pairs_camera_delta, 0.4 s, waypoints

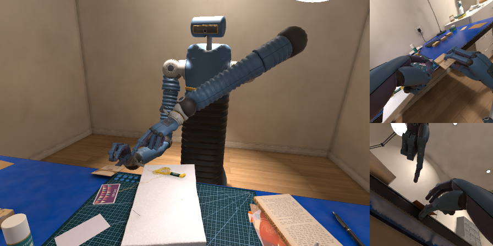R -253 152 684, -9 29 -95, 2 -95 -30, 37, tips 15 16 144, 23 68 142, 6 68 142, -9 32 71. L -135 113 716, -42 89 16, 41 2 91, 0, tips 34 -90 107, 29 -118 142, 5 -31 67, -9 -29 61. Camera 1103, 3 -96 -29

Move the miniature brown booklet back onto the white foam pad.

R: rotation rx=+0.0 ry=+0.2 rz=+0.1 grip=-15 thumb thumb_x=+0 thumb_y=+8 thumb_z=+0 index index_x=+0 index_y=-7 index_z=+0 middle middle_x=+0 middle_y=-8 middle_z=+0 ring ring_x=+0 ring_y=+0 ring_z=-1 | L: position x=+0 y=+1 z=+0 rotation rx=+0.0 ry=+0.6 rz=-0.3 thumb thumb_x=+1 thumb_y=+0 thumb_z=+0 index index_x=+1 index_y=+0 index_z=+0 middle middle_x=+0 middle_y=+0 middle_z=+0 ring ring_x=+0 ring_y=+0 ring_z=+0
